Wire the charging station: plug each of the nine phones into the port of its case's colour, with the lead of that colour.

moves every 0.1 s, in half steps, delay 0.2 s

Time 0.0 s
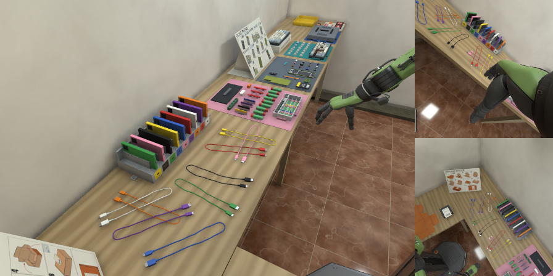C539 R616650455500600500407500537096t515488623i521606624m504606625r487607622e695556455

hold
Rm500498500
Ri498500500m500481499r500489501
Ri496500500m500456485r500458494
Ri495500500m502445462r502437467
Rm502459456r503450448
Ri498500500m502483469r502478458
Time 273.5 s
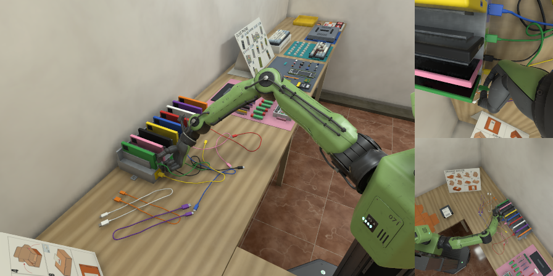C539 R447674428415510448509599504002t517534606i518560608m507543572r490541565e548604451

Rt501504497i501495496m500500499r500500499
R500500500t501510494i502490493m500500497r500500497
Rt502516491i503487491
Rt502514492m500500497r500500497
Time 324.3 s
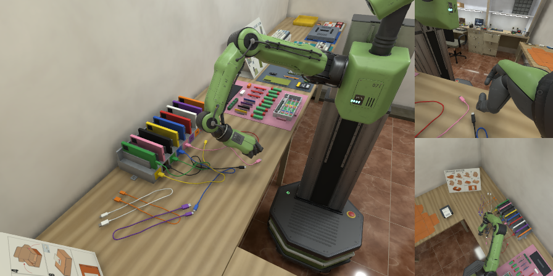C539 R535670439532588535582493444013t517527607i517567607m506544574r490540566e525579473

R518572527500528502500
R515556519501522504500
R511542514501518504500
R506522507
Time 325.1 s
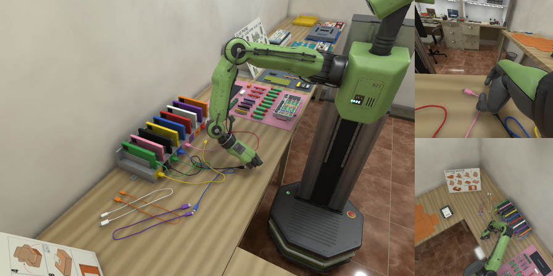C539 R539689445538589527566495425013t517527607i517567607m506544574r490540566e521589484

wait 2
B500500495
B500500483
B500500471
B500500468
R501500502 B500500480
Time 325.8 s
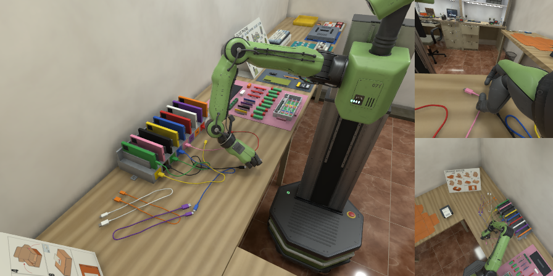C539 R538689448538589526564495423013t517527607i517567607m506544574r490540566e521589489

R500500500500500500500
hold
hold
hold
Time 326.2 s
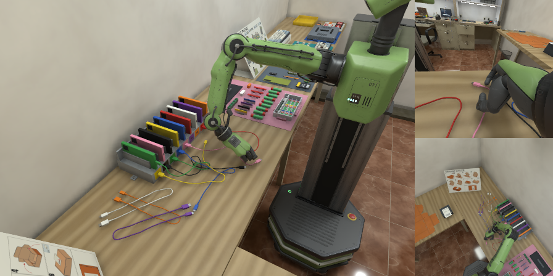C539 R536689454540589524560495420013t517527607i517567607m506544574r490540566e521589494

hold
hold
R510500486500494506500
R519500473500488513500
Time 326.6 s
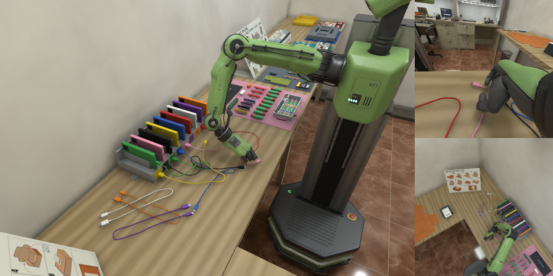C539 R537689454540589524560495420013t517527607i517567607m506544574r490540566e521589494

R524498468500486515500
R521498473500488515500
R512500486
hold
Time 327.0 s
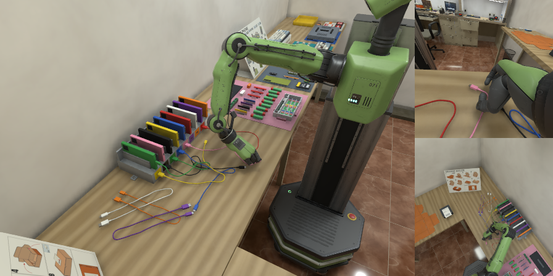C539 R540689449530591527566500425013t517527607i517567607m506544574r490540566e523585486

R500500500
R500500500500500500500
hold
hold
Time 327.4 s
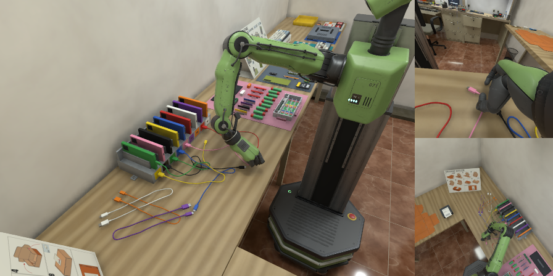C539 R541689448528592527567502426013t517527607i517567607m506544574r490540566e523584485

R508510506499506498500
R517520514499510498500
R524526518499514496500
R524526518498514499500
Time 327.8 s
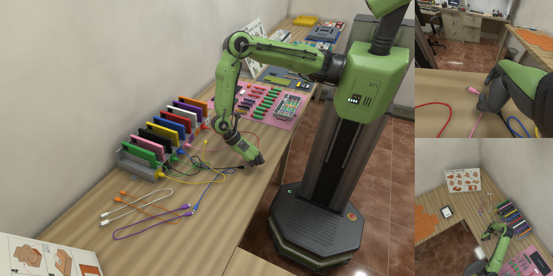C539 R542690449529592527566502425013t517527607i517567607m506544574r490540566e522586487

R521524514498510501500
R514520510499506502500
R507514504497502503500
R502510501497502505500
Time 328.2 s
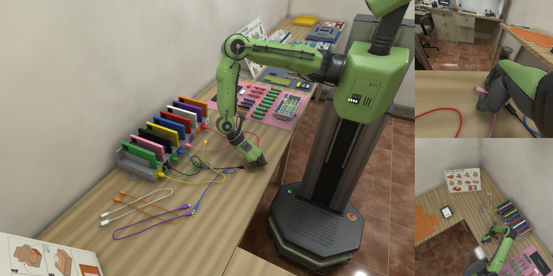C539 R546695452531592523559500420013t517527607i517567607m506544574r490540566e521589492

R500508500497502505500
R500508500497502505500
hold
hold
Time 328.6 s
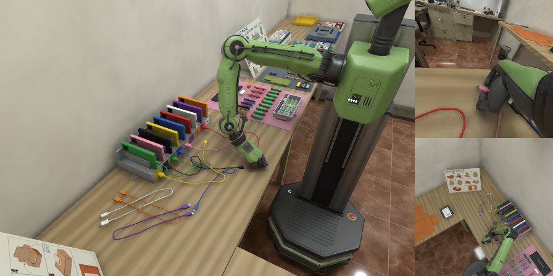C539 R547697452529593521558500419013t518527606i518567607m506544574r490540566e521590493

R501506502498500501500t498500501
Ri499501501
Ri499501502
Rt498504501i500497501
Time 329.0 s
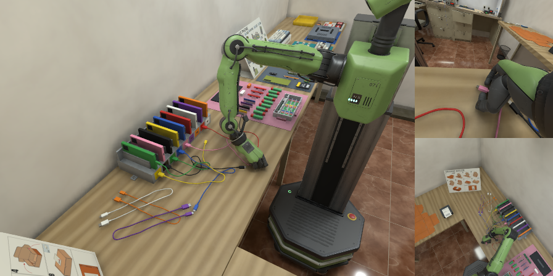C539 R547697452528594520558500419012t519527606i518566607m506544574r490540566e521590494

Rt499507501i501496501
R499508504t499509497i501492497m500500499r500500499
R499508504t501517492i503485492m500500497r500500497
Rt502521489i504481488
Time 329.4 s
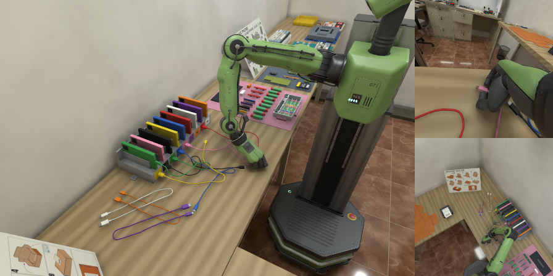C539 R547698452527594520558500419005t519533605i518562606m506544574r490540566e521590494

Ri503484491m500500497r500500497
Rt501519491m500500497r500500497
Ri503483492m500500497
Rt501517490i503483490m500500497r500500497
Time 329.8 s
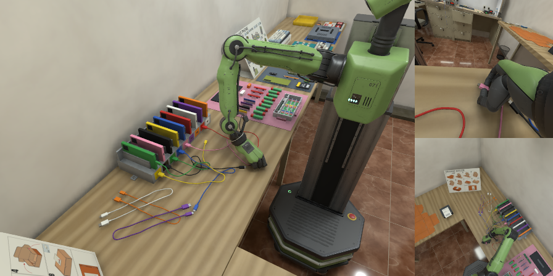C539 R547698452527594519558500418000t519537603i519559605m506544570r490540562e521590494

Ri503483490m500500497
R501502502m500500497r500501497
R501500502502500499500
R501498502503498497500m500501497r500501498
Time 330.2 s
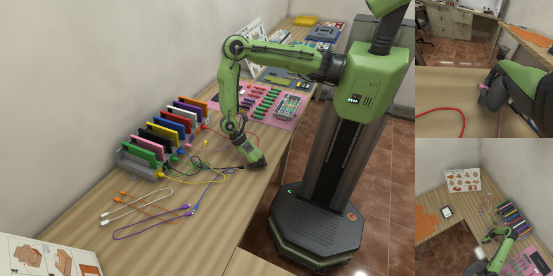C539 R547698452528594519558500418000t519538604i519559605m506544566r490541558e521590494

R501494502505498496500
R502490501505498494500t501514492i503484491r500501499
R507486504507498489500t501510495i502488494m500501498r500501498
R511484507509496487500t500506497i501492496m500501498
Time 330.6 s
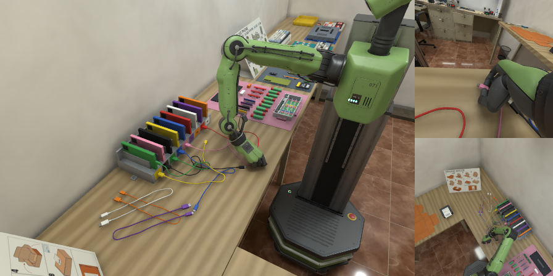C539 R547697452530593522559500419000t519538604i519559606m506545563r490542557e521590493

R516478510511494482500t500503498i501495497r500501499
R518474511514494479500
R516474512515496481500i501495498m500500501
R514478510512498484500t501508497i501493498
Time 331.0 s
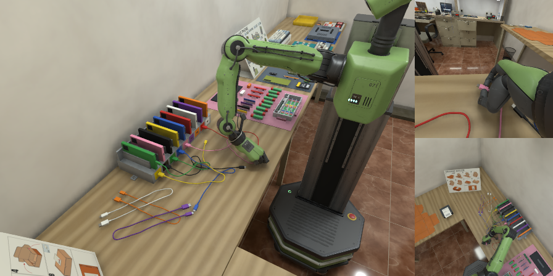C539 R550692455540587530561499421001t518536605i519558606m506546561r490543555e521589490

R509486508
R503494503503500497500
hold
Rr500500501
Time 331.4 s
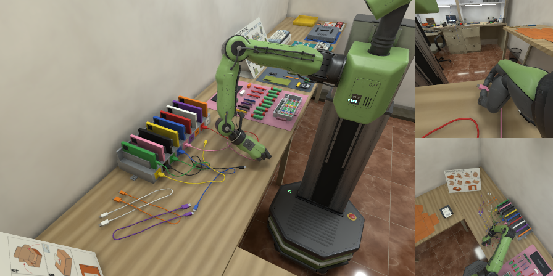C539 R552689456546582535562499422001t518536605i519558607m506546562r490543555e522588489

hold
R498500492494508502500
R493500485491518505500
R489498478488526508500
